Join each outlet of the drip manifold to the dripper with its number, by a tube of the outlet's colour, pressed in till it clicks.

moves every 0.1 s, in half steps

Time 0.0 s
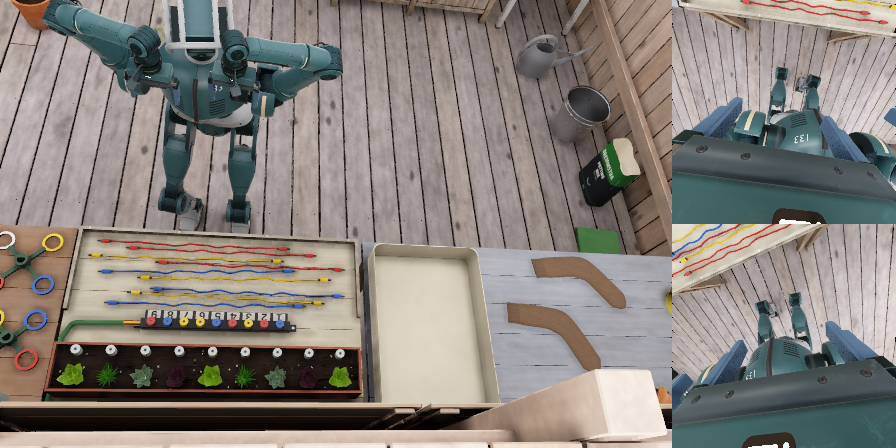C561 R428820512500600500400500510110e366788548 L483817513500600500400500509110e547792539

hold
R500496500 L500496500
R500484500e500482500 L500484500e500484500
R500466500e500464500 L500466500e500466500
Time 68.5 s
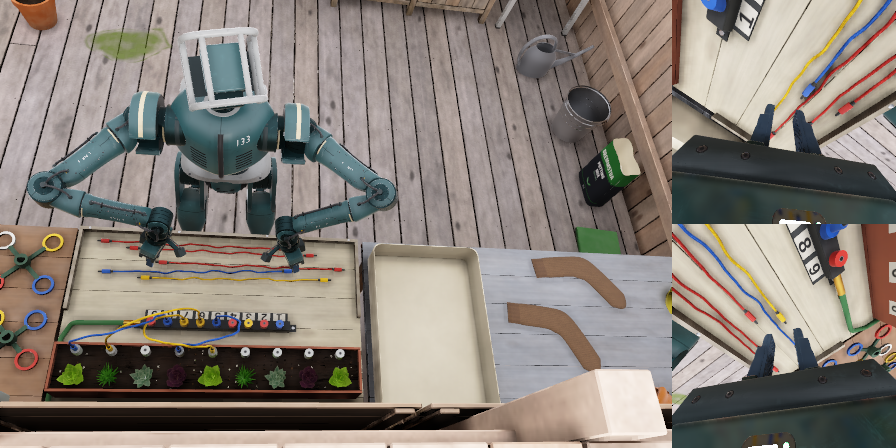C561 R429905424477596486470480407027e365841443 L540914431523596487464521591027e592828454

R533538535516482530500 L576516525520518470500e514518516
R533540535516482530500 L574518526519518468500e516530516
R531542536518482530500e594506446 L574520526519516468500e511528515
R528542535519484532500e602492447 L574522526520516470500e510530518
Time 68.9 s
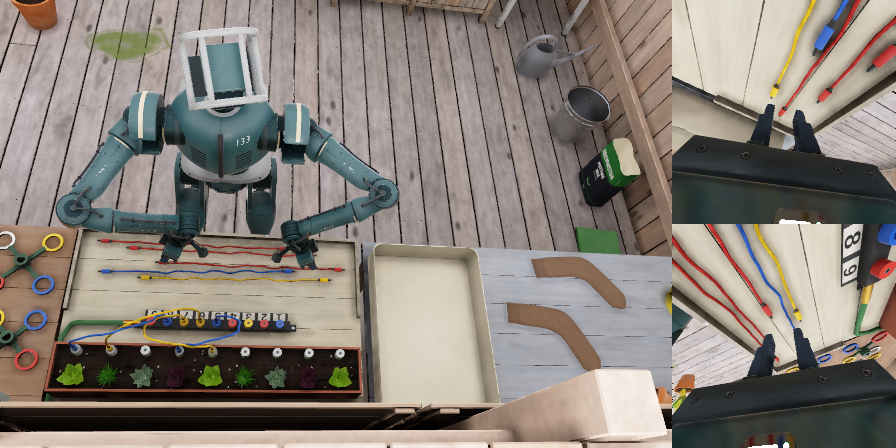C561 R435914432457590494487487402027e384845431 L556918436543590496480514597027e596833458

R525540530516484530500e607488456 L573524522520516470500e508524512
R520546527516484528500e597504470 L566530520518516473500
R511546521515486525500e579520484 L554532516515514476500
R501544515511490520500 L537536511510512480500e491526491
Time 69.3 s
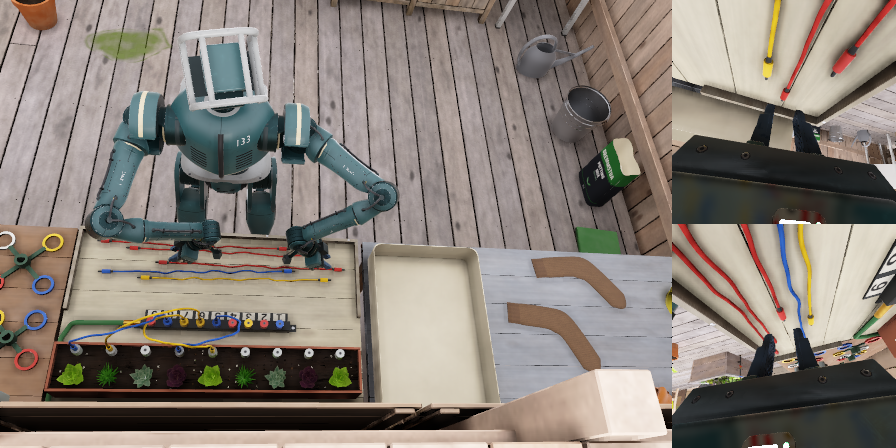C561 R439922437442581497499496400027e404845424 L568924440557582501491504600027e596837459

R494540506508492512500 L525536504508508485500e492536494
R492532501504494507500 L513528502506504492500
R494520500504496505500 L506518500504502494500
R496510501 L502510499501502497500
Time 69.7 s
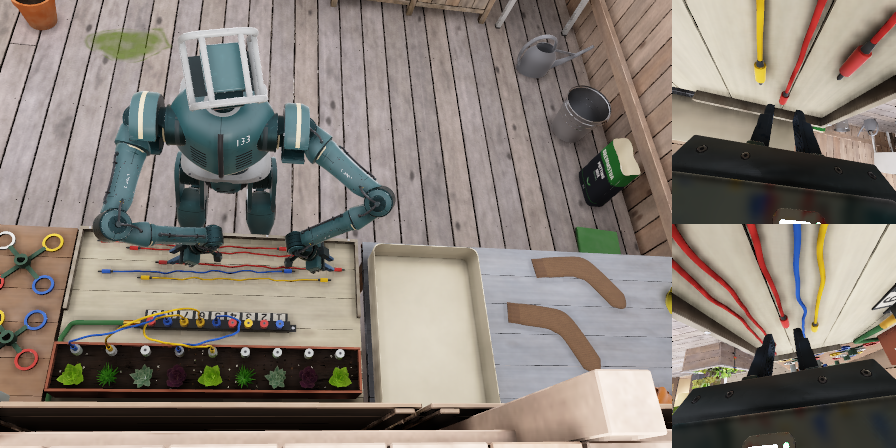C561 R437929438436577498503500400027e408850424 L572930441564577503496500600027e594843457

hold
hold
hold
R499502498 L502502499
R491512497 L508512499500502500500
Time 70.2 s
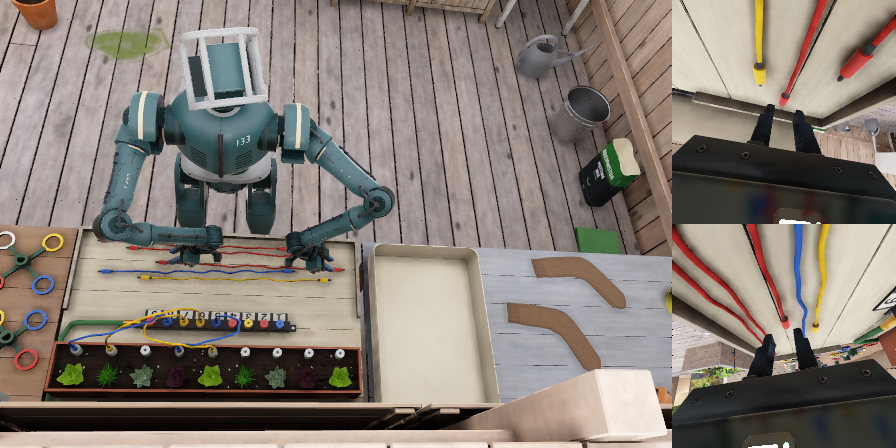C561 R437930438436577498504500400027e408850424 L572931441564577502496500600027e594843457

R482522496 L517522501e506514513
R475530496 L522528501500502500500e511522521
R476530497 L523530501500502500500e511518520
R478528499 L521526499e507514515
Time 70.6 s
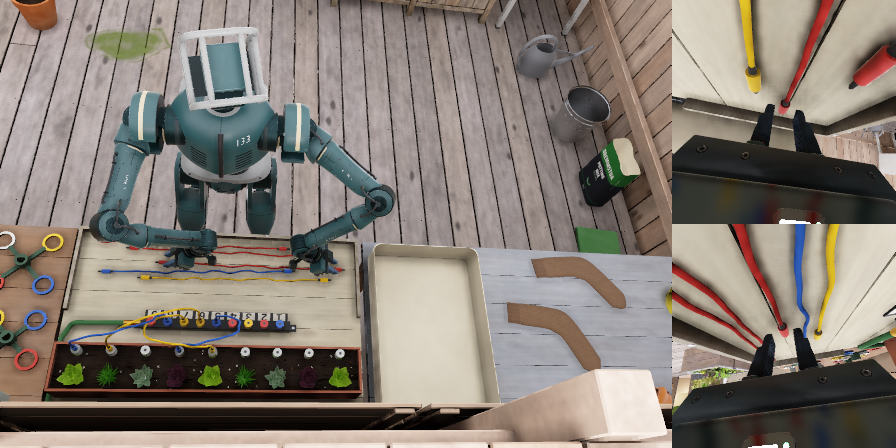C561 R432936437436577498503500400027e406852425 L577936441564576501498500600027e596847460

R480522498 L518522498e506512513
R487516500 L513516500e506512513
R492510501 L508510499e506510513
R496504499
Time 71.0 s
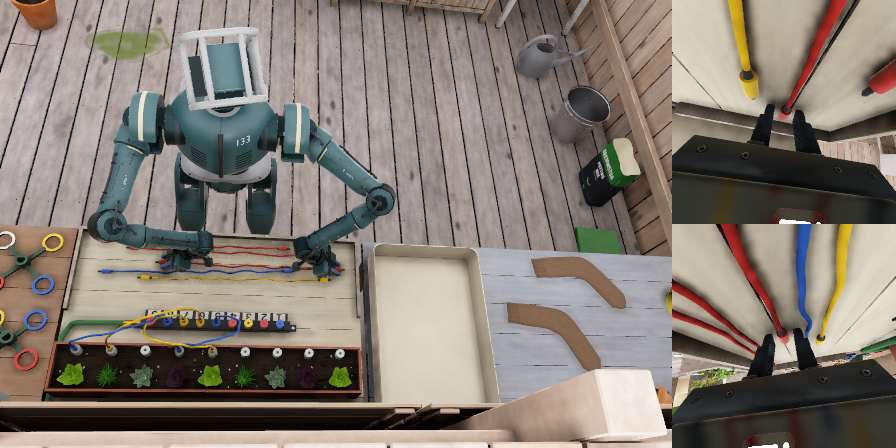C561 R430939437436577498504500400027e404854426 L579939441564576501498500600027e597849463

hold
hold
R500500500500500500473 L500502500500500500473
hold
hold
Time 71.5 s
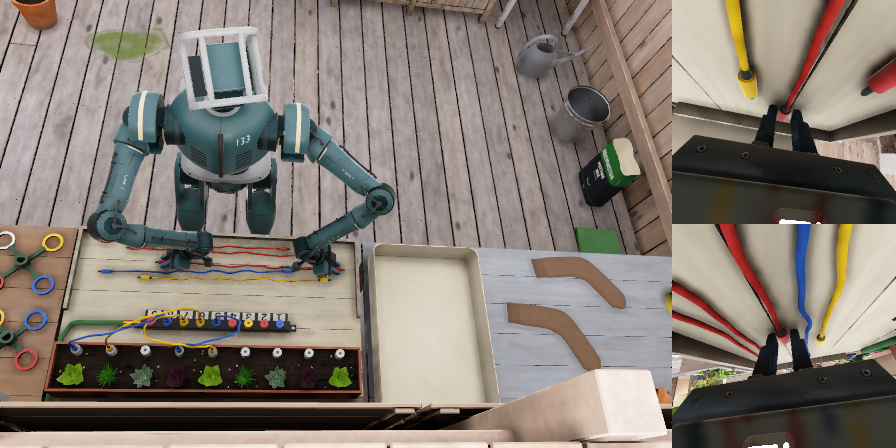C561 R429939437436577498504500400018e404854426 L579939441565576502498500600021e597849463

hold
hold
hold
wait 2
R502482499499502496500 L500484500499498504500
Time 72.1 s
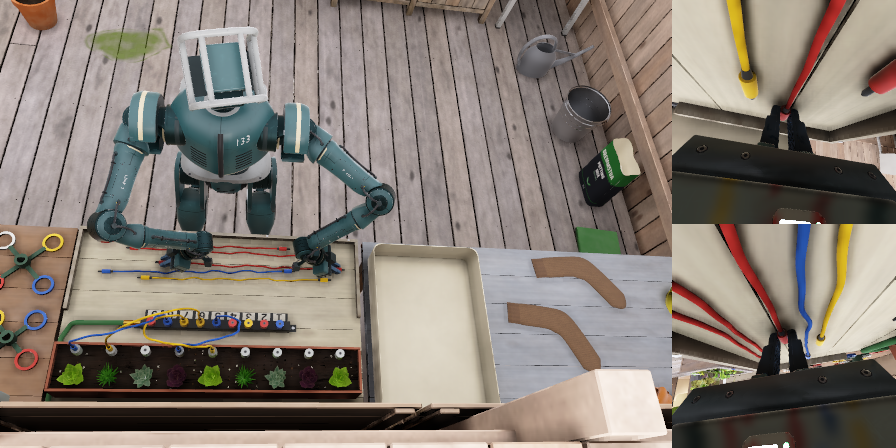C561 R429939437436577498504500400012e404854426 L579939441565576502498500600012e597849463

R504462501499506492500 L497464499499496511500
R506440500499510484500 L493438498497492518500
R509426497499514479500 L491420497496486520500
R512420492496518476500 L489410491496480525500
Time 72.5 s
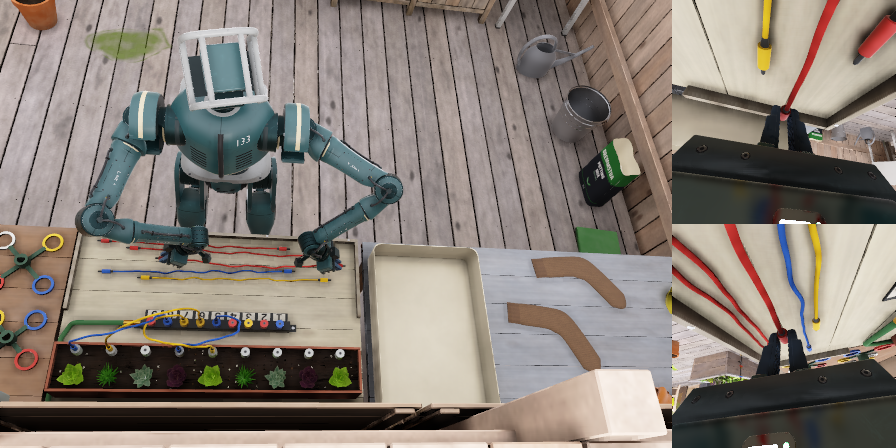C561 R431927436444583501497499400012e396846426 L578927441556583504492501600012e603842471

R517422488496522474500e445444512 L485408482494478527500
R518428484493524473500 L484412476492476528500
R519434481493526473500 L485416473492474526500
R519440481493526473500 L485420473492474526500
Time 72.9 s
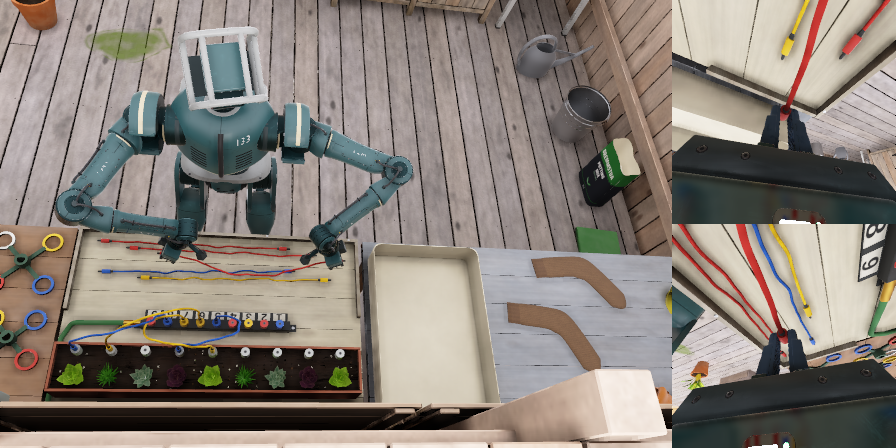C561 R434912433462593505479497402012e384836430 L575909436537593507474503596012e607835481

R521444480492526475500 L484422472492474526500
R520448478492526475500 L483426468489474525500
R521450476492526475500 L482430466489472525500
R522452472490526476500 L481436462489472523500
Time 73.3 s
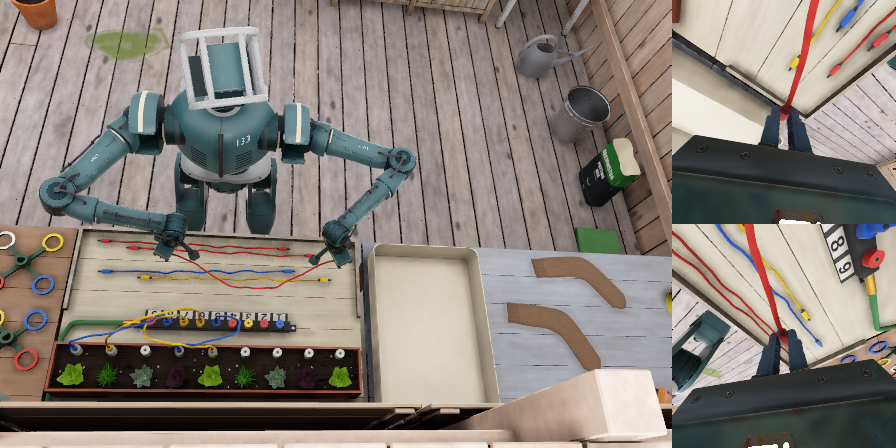C561 R439900429481598505460497408012e376831434 L571893429518598506455503589012e608832485

R526456470490528476500 L480440458489472523500
R529462467488528477500 L476448453488472521500
R530466463487528479500 L474454448486472522500e495484485
R533470459487528479500 L472464442485472520500
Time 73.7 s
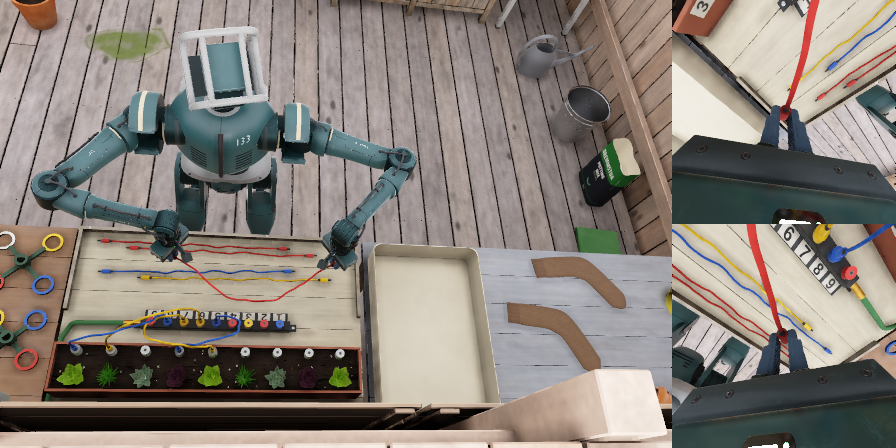C561 R445892422498600499442498419012e372829437 L567881419502600499437502577012e607829482

R536476456485528482500 L473470437485470518500
R540484451484530482500 L468480430482470516500
R547488446484528482500 L464486424480472517500
R555490444481526481500e528500482 L457490415480474517500
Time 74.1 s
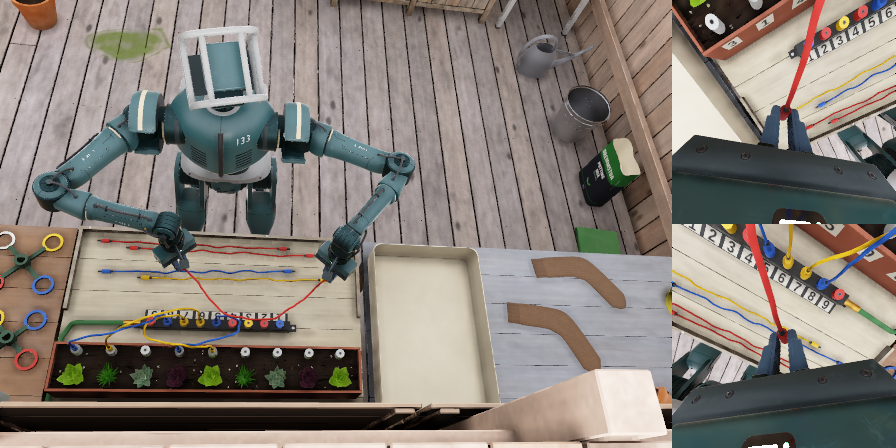C561 R453888411510599487426499433012e375829435 L560877405491599485421502562012e605828476

R563492441479524482500e535500478 L449492410479476518500e477494451
R570496443477520482500e539506477 L441496406476480516500e478492453
R575498446475514481500e546512474 L439496405474484517500e473496450
R580504448475510483500e550518473 L435502406473490515500
